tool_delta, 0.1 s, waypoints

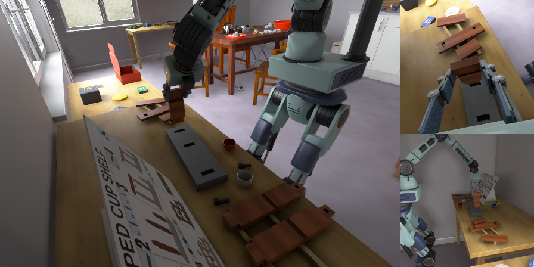R -94 278 686, -27 72 64, 93 1 38, 52. Base. Camera 459, -3 54 84, 100 5 0

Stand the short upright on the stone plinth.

R489499515501501499491
